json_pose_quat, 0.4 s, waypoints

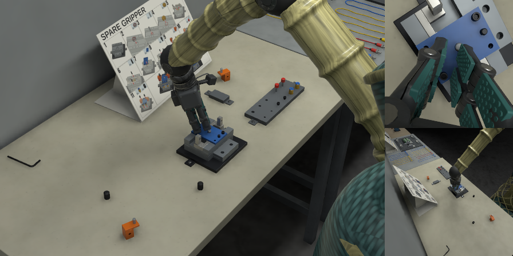R 760 -294 85, -20 -21 -96, -71 70 0, 16. Base. Camera -110 747 1164, 51 -59 -63, -75 -66 0
{"arm": {"position": [0.760, -0.294, 0.085], "rotation": [0.136, 0.382, -0.912, 0.058], "gripper": 0.016}, "base": [0.000, 0.000, 0.000]}

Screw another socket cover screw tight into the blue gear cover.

{"arm": {"position": [0.773, -0.299, 0.085], "rotation": [0.098, 0.736, -0.660, 0.110], "gripper": 0.017}}
